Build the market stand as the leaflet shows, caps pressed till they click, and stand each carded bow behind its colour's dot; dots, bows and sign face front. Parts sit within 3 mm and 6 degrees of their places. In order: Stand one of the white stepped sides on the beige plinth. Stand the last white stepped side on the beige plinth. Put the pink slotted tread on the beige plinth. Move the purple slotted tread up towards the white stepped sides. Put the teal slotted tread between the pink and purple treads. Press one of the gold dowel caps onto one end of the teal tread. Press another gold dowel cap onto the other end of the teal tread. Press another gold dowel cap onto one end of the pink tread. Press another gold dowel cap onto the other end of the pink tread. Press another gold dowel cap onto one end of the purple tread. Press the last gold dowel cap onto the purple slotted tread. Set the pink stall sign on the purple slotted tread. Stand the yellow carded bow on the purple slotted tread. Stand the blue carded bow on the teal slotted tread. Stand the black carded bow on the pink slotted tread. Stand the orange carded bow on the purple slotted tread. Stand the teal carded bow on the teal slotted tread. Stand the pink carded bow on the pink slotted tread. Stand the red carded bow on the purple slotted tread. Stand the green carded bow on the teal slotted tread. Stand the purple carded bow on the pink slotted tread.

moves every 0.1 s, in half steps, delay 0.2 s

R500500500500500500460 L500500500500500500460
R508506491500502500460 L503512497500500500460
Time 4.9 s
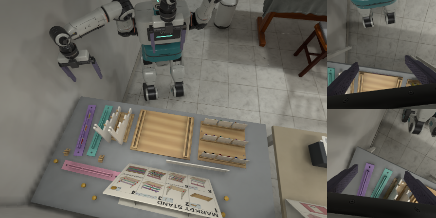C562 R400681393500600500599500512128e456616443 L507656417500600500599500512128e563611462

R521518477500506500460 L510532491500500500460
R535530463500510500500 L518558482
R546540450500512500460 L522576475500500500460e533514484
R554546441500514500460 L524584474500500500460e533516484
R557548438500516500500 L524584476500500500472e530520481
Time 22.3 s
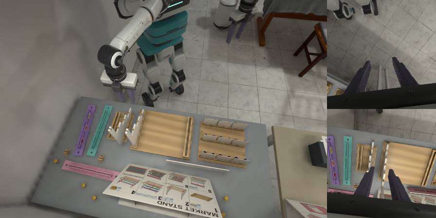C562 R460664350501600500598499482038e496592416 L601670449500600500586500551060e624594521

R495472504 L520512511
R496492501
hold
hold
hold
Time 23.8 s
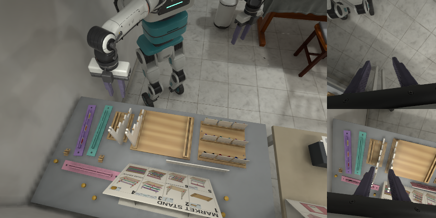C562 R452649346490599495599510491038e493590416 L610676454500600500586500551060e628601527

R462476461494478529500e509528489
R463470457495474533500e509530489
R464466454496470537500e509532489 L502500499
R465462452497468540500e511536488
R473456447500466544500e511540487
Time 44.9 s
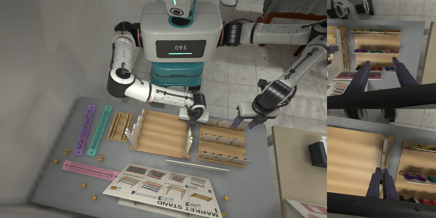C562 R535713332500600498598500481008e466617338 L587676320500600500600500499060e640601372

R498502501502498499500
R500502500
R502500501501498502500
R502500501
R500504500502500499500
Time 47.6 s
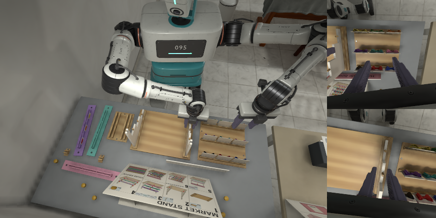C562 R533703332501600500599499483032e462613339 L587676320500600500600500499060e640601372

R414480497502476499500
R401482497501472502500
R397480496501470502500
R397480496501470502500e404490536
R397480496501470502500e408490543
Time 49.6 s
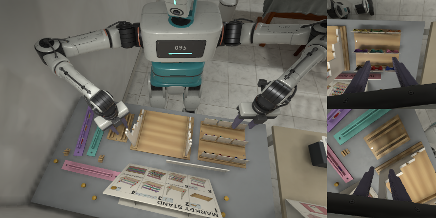C562 R449692323500600500576500565040e395616374 L587676320500600500600500499060e640601372

R421542443498472501500e499518496
R421544443498472501500e504516491
R423544443498472501500
R423542441498470501500
R423542441498470501500
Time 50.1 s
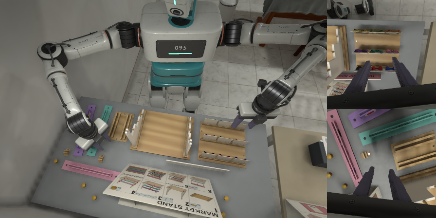C562 R427703307501600501557499582040e395620374 L587677320500600500600500499060e640601372

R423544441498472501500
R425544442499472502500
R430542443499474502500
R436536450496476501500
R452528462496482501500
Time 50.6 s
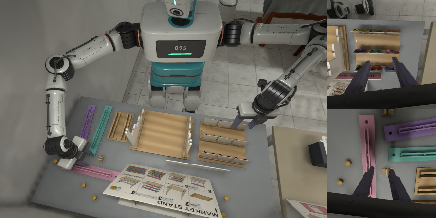C562 R405715292501600502533498594040e400627365 L587676320500600500600500499060e640601373

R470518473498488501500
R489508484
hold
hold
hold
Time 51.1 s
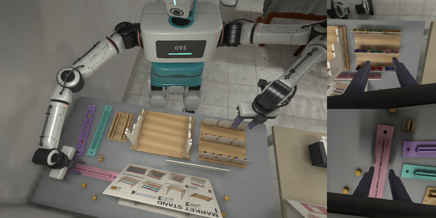C562 R396721285501600501521499598040e409635356 L587676320500600500600500499060e640601372

R490506494
R482516488499500502500
R487530491
R493536496
R498534499
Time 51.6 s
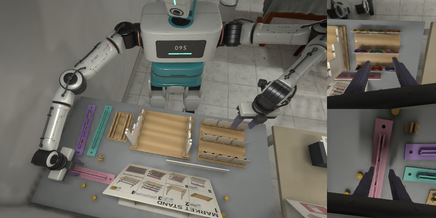C562 R393723283500600500521500598040e411637354 L587676320500600500600500499060e640601372

R500526500
R500514500
hold
hold
R500500500500500500460
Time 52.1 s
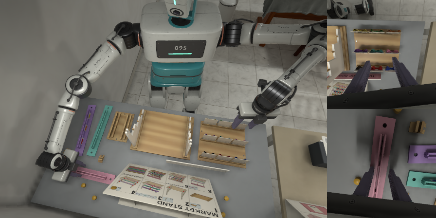C562 R393730283500600500521500598040e415642352 L587676320500600500600500499060e640601372

hold
hold
hold
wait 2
R500496500
R500476500
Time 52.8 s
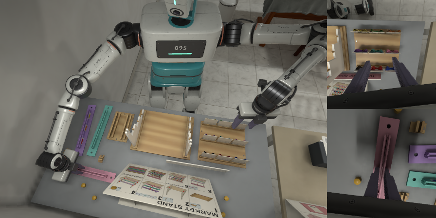C562 R393730283500600500521500598013e415642352 L587676320500600500600500499060e640601372

R500448500e481460507
R502418501
R507400504
R513392509
R516392512
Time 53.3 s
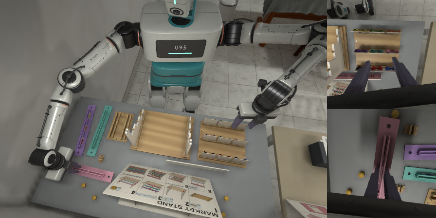C562 R393716283499600500521500598013e411635354 L587676320500600500600500499060e640601372

R518392513e485444519
R523392514e491444519
R528394519e490450524
R534400524e491454521
R547412532
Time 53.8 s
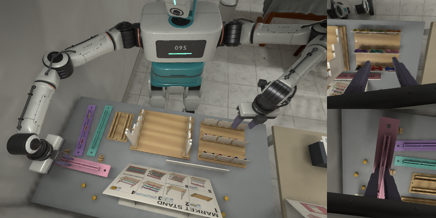C562 R398686286499600499521501598013e404619361 L587676320500600500600500499060e640601372

R563426545
R575444553
R581460558501498498500
R586470561
R590476562e491484521
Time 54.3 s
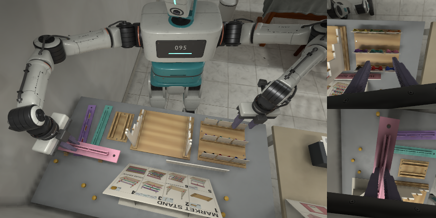C562 R415665298499600499521501598013e400609370 L587676320500600500600500499060e640601372

R593484563e496484516
R593492563e500488508
R591500564502498499500e502490501
R593508563e505490496
R590522562e508492491
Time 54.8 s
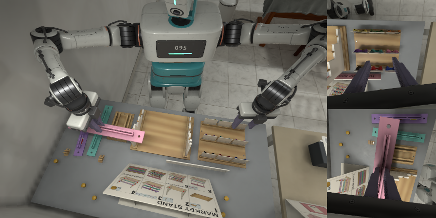C562 R439660315499600499520501598013e397606376 L587676320500600500600500499060e640601372

R589534558e512496484
R584548555e515498479
R580560554e518500474
R577568551501498498500e524502466
R574570550e532504458
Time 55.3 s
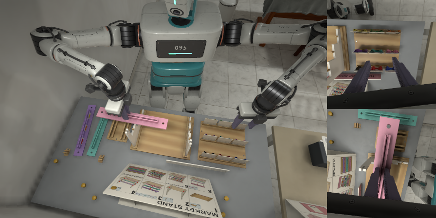C562 R463669332498600499520501598013e400603373 L587676320500600500600500499060e640601372

R572572550e535504455
R570572549e544508450
R569572547501498498500e555512445
R567574545e563514443
R554580537
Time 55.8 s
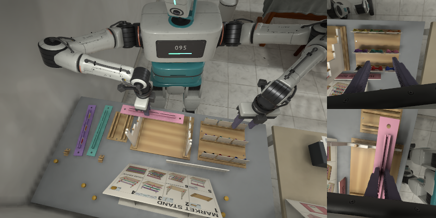C562 R483689345498600499519501598013e410604361 L587676320500600500600500499060e640601372

R539584528
R521570515
R507548504
R502524501499500498500
hold
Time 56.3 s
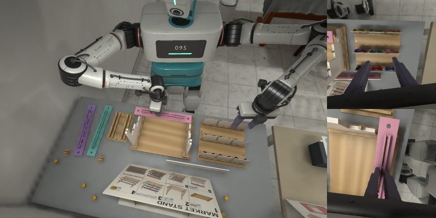C562 R494710353499600500518500598013e425612347 L587676320500600500600500499060e640601372

hold
hold
R499500498
R500504500
R501508502501500502500
R502510499
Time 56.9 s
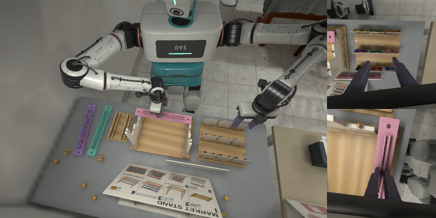C562 R494712353500600500518500598013e426614346 L587676320500600500600500499060e640601372

R500510500
R500510500
R498512501
R498516501
R498500501
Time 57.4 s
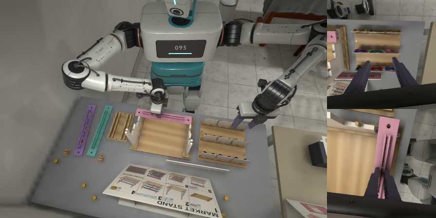C562 R494713353499600500518500598013e427615346 L587676320500600500600500499060e640601372

hold
hold
R501500502500500500500
hold
hold
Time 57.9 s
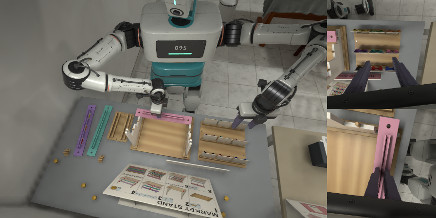C562 R494713353499600500518500598013e427615346 L587676320500600500600500499060e640601372

R498492501
R499484502
R500480500
R502484499
R500490500
hold
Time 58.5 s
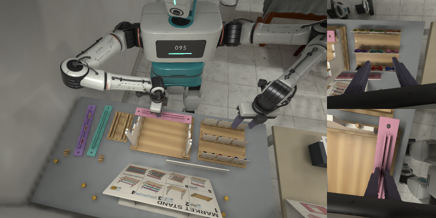C562 R494711353499600500518500598013e426614346 L587676320500600500600500499060e640601372

hold
hold
R500502500
R500508500
R499510498
R499510498
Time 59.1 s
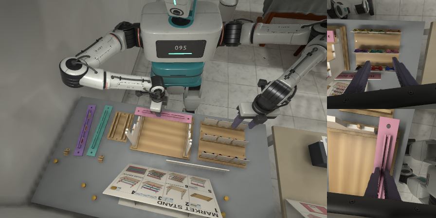C562 R494710353499600500518500598013e426613347 L587676320500600500600500499060e640601372

R500510500
R500512500
R500512500
R500510500
R500510500
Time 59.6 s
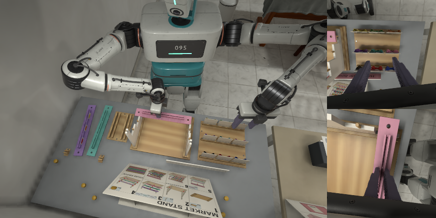C562 R494713353499600500518500598013e426615346 L587676320500600500600500499060e640601372

R500500500
hold
hold
hold
hold
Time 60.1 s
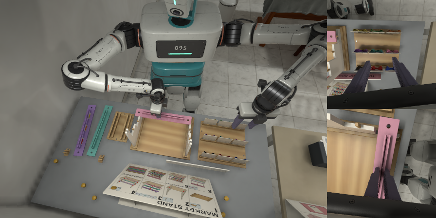C562 R494714353499600500518500598013e426616346 L587676320500600500600500499060e640601372

hold
R500492500
R500484500
R500480500
R500484500
R500490500
hold
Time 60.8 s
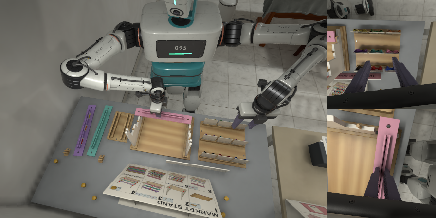C562 R494711353499600500518500598013e425614346 L587676320500600500600500499060e640601372

hold
hold
R500502500
R500508500
R500510500
R500510500
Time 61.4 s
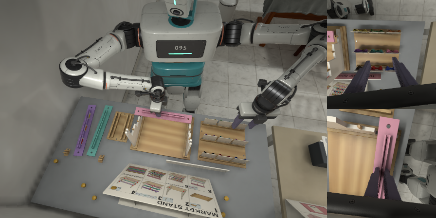C562 R494710353499600500518500598013e425614347 L587676320500600500600500499060e640601372

R502510499
R502512499
R500512500
R500510500
R500510500
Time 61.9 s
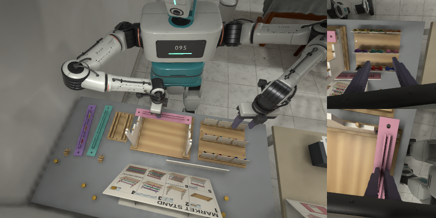C562 R494713353499600500518500598013e426616346 L587676320500600500600500499060e640601372

R500500500
hold
hold
hold
hold
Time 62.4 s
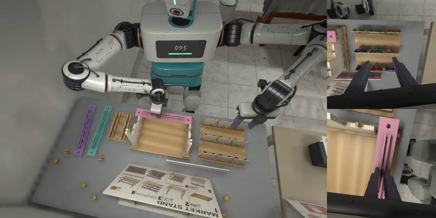C562 R494714353499600500518500598013e426616346 L587676320500600500600500499060e640601372

hold
R500492500
R500484500
R500480500
R500484500
R500492500
hold
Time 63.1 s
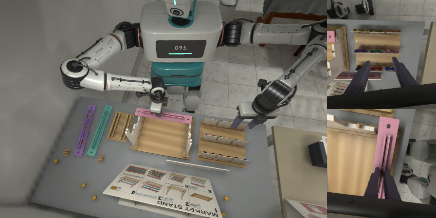C562 R494711353499600500518500598013e425615346 L587676320500600500600500499060e640601372

R500498500
hold
R502500499
R514506498
R524510497
R518508497
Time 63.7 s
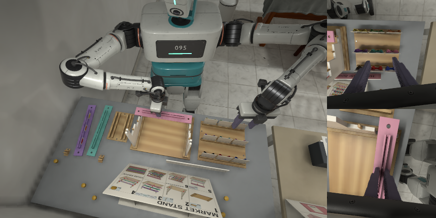C562 R494710353499600500518500598013e425614347 L587676320500600500600500499060e640601372

R506502498500500500500
hold
hold
R500500500
R498504501
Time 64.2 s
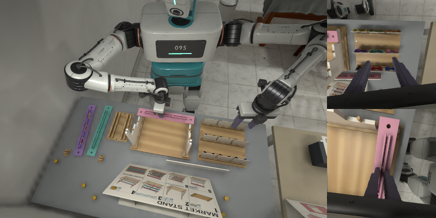C562 R497711353499600500518500598013e429615344 L587676320500600500600500499060e640601372

R498508501
R500510500
R500510500
R500512500
R498512501
R498510501
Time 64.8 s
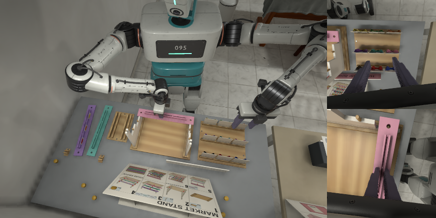C562 R497713353499600500518500598013e429617344 L587676320500600500600500499060e640601372

R500510500
R502510499
R500510500
R500510500
R500506500
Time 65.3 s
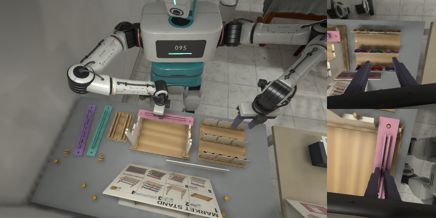C562 R497717353499600500518500598013e430619343 L587676320500600500600500499060e640601372

hold
hold
hold
R500502500500500500517 L500480500
R500498500500500500527 L500462500
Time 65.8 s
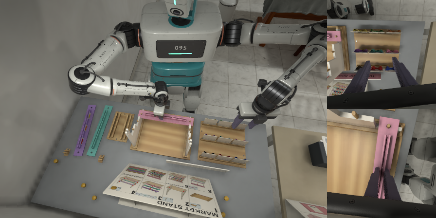C562 R497718353499600500518500598013e430620343 L587676320500600500600500499060e640601372

R499480498 L498458501
R498462492500502500500 L498466501
R491464482500506500500e485472513 L500480500
R484474465500512500500
R472482439500520500500
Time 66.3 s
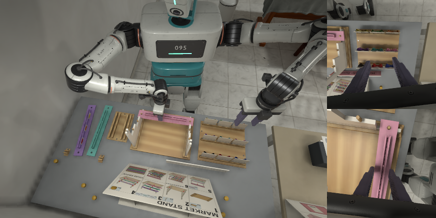C562 R497712351499600500519500598040e429617344 L587668320500600500600500499060e640599373

R462484419500526500500
R457484408500530500500
R454484403500534500500e477496515
R453486401500534500500
R453486401498532501500
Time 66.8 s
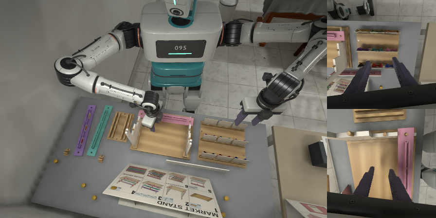C562 R487707331499600501542499591040e420615349 L587667320500600500600500499060e640599373

R448486407498532501500
R445484416498532501500
R446488443498526501500e493496506
R450492464498520501500
R450492477498518501500
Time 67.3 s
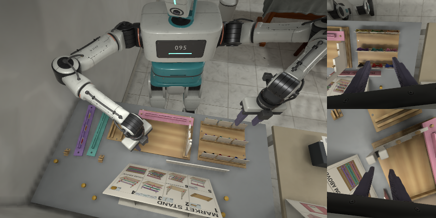C562 R473703306500600501568499574040e417616351 L587668320500600500600500499060e640599373

R445492482498518501500
R442494485499518502500
R442498485501518502500
R444500485500516500500
R444504485500518500500
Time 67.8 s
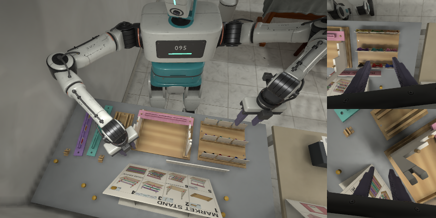C562 R458701301499600500580500560040e411616355 L587667320500600500600500499060e640599373

R429512483500522500500e482504516
R410520478498528501500e478508519
R406524475498530501500e480518516
R409528478501528502500e488516510
R431526482501520502500
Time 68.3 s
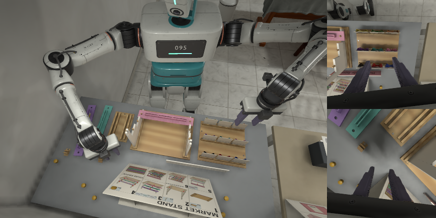C562 R437704295500600500591500541040e405618360 L587667320500600500600500499060e640599373

R459520487498512501500
R482512495498506501500
R493504498
R500500500
hold
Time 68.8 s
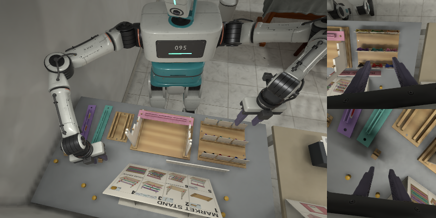C562 R424710292500600500596500528040e404622361 L587667320500600500600500499060e640599373

B500500499
R500500500 B500500491
B500500475
R498500501 B500500458
R497502503 L496500499 B500500446
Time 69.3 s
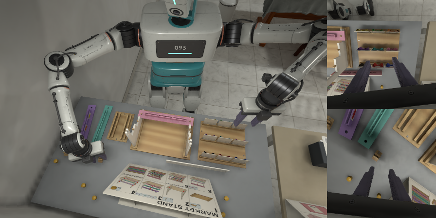C562 R421710294499600500596501526040e403622363 L585668319500600500600500497060e639599372

R497500503 B500500438
B500500436
B500500440
B500500449
R502500499 B500500462
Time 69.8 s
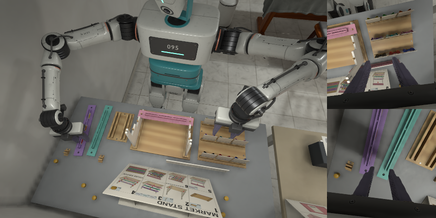C562 R394710320500600500600500504040e392622389 L559668307500600500597500475060e625599348

B500500479
R501500498 L502500499
R503500497 L504500501
hold
R500500500
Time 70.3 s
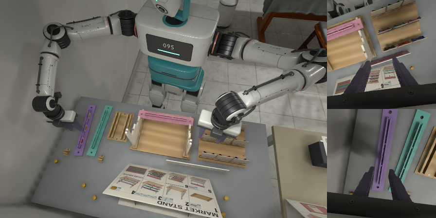C562 R384710332500600500600500495040e388622405 L547668304500600500594500465060e615599336

hold
hold
hold
R500512521
R500524546
R502536564
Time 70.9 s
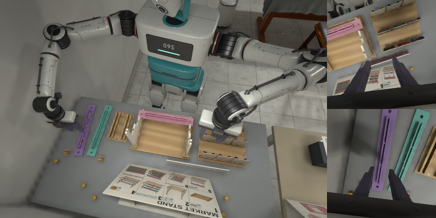C562 R385710332500600500600500495040e389622404 L548668304500600500594500465060e616599337

R502540572
R502534564500502500500
R502524543
R502512522
R502504506
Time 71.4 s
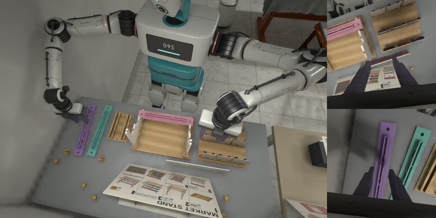C562 R385719348499600500600501494040e384625418 L548667304500600500594500465060e616599337

hold
hold
R499520498e502500487
R499542496
R499546496
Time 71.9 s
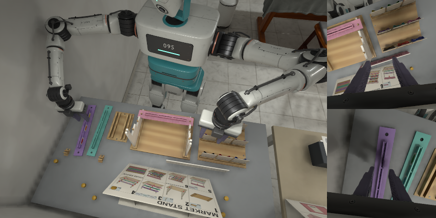C562 R385720351499600500600501494040e383626421 L548668304500600500594500465060e616599337

R499538498
R500522500
hold
hold
R500498500500500500460
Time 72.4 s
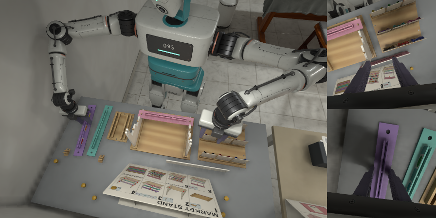C562 R385730350499600500600501494040e384628417 L548667304500600500594500465060e616599337

hold
R500500500
hold
hold
hold
R500496500
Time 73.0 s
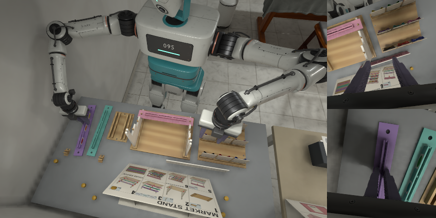C562 R385730350499600500600501494013e384628417 L548667304500600500594500465060e616599337

R500478500
R506454498500498500500
R521432494500492500500
R538418489500486500500e501470504
R554414485502480499500e505464495
R562418482502474499500e507466488
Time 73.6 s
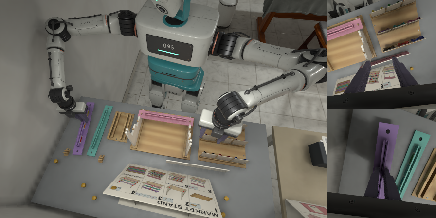C562 R388719349499600500600501498013e384626419 L548667304500600500594500465060e616599337

R565422481499474498500e509468481
R565422481499474498500
R565420481500474500500
R565420481500474500500
R563422482502474499500
